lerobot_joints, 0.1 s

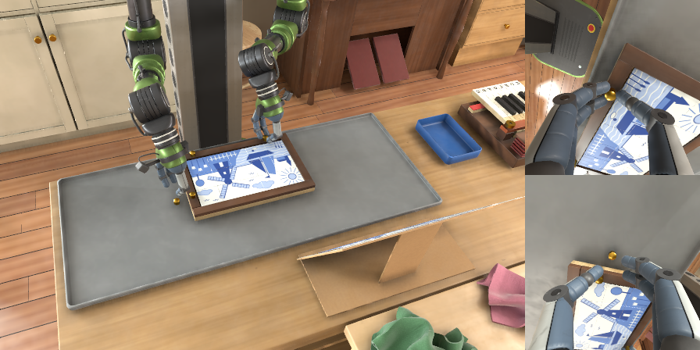R joints 7 -1 111 17 -77 154, 502 -249 838, -5 -2 -100, -94 -34 5, 26, tips 0 -22 145, 12 21 147, -12 21 146. L joints -39 -12 117 -31 -85 -124, 370 52 812, -5 -1 -100, 94 34 -5, 10, tips 0 14 145, 12 -12 147, -12 -14 147. Torso joints 616. Base. Camera 1275 -333 1704, -63 26 -73, 35 94 4
{"right_j1.pos": 7.5, "right_j2.pos": -0.6, "right_j3.pos": 110.8, "right_j4.pos": 16.6, "right_j5.pos": -76.8, "right_j6.pos": 153.6, "right_grip.pos": 20, "right_thumb_x.pos": 0.0, "right_thumb_y.pos": -21.8, "right_thumb_z.pos": 145.3, "right_index_x.pos": 11.5, "right_index_y.pos": 20.9, "right_index_z.pos": 146.9, "right_middle_x.pos": -11.5, "right_middle_y.pos": 21.2, "right_middle_z.pos": 146.4, "left_j1.pos": -39.0, "left_j2.pos": -11.7, "left_j3.pos": 117.3, "left_j4.pos": -31.2, "left_j5.pos": -85.1, "left_j6.pos": -124.4, "left_grip.pos": 8, "left_thumb_x.pos": 0.0, "left_thumb_y.pos": 13.7, "left_thumb_z.pos": 145.0, "left_index_x.pos": 11.5, "left_index_y.pos": -11.9, "left_index_z.pos": 146.6, "left_middle_x.pos": -11.5, "left_middle_y.pos": -14.1, "left_middle_z.pos": 146.5, "t1.pos": 616.2, "forward.pos": 0.0, "left.pos": 0.0, "turn_left.pos": 0.0}

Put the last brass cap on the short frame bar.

{"right_j1.pos": 7.5, "right_j2.pos": -0.6, "right_j3.pos": 110.8, "right_j4.pos": 16.6, "right_j5.pos": -76.8, "right_j6.pos": 153.5, "right_grip.pos": 21, "right_thumb_x.pos": 0.0, "right_thumb_y.pos": -21.9, "right_thumb_z.pos": 145.2, "right_index_x.pos": 11.5, "right_index_y.pos": 20.8, "right_index_z.pos": 146.8, "right_middle_x.pos": -11.5, "right_middle_y.pos": 21.3, "right_middle_z.pos": 146.4, "left_j1.pos": -38.9, "left_j2.pos": -11.7, "left_j3.pos": 117.6, "left_j4.pos": -31.1, "left_j5.pos": -85.3, "left_j6.pos": -124.6, "left_grip.pos": 4, "left_thumb_x.pos": 0.0, "left_thumb_y.pos": 11.4, "left_thumb_z.pos": 144.5, "left_index_x.pos": 11.5, "left_index_y.pos": -8.7, "left_index_z.pos": 146.0, "left_middle_x.pos": -11.5, "left_middle_y.pos": -11.2, "left_middle_z.pos": 146.0, "t1.pos": 616.2, "forward.pos": -0.1, "left.pos": 0.1, "turn_left.pos": 0.0}
